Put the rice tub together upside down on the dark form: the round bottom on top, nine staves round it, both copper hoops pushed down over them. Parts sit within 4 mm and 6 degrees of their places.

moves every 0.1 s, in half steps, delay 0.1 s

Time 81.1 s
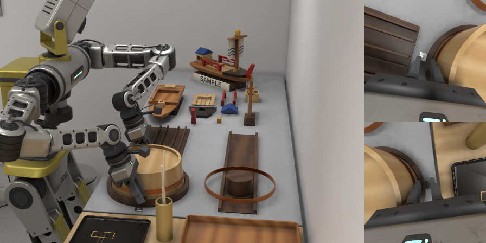C522 R469692589541591501493504400025e393625543 L474692656540591494494496400025e482623722

R499496482 L501492518
R503482488 L504472512
R509468495 L507446505
R534472496 L522432498
R564482496500502500500 L547432495500502500500e497458525
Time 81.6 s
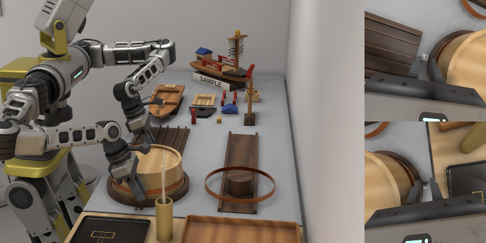C522 R472687586541591502493505400025e393624543 L476681658540591494493496400025e481617727

R595492493500504500500 L581456492e497470525
R614498490500504500500e599490516 L606482489500502500500e499494519
R623500489500504500500 L619498488500504500500e501508509
R626500488 L624502487498504499500e501510503
R623502489498504499500 L624502487498504499500e502512490
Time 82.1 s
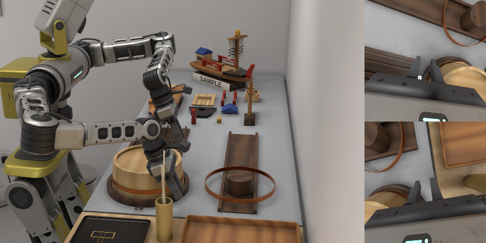C522 R503686583540591500490505401025e419623549 L504675655539592492491496401025e481615731

R623502489 L622504487e502516479
R618504490500504500500 L622516487501504498500e502522464
R608510489 L619530488501504498500e501530449
R583514492499502497500 L608548488499504497500
R556514495499502497500 L593560490
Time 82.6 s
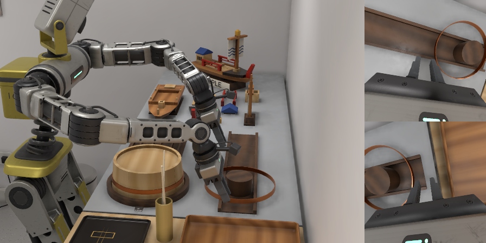C522 R533687581540592499487505401025e442625564 L537681652539592491487495401025e481622720

R528510494 L563550493
R510506497 L535532495
L515516495
L503506497500502500500
hold
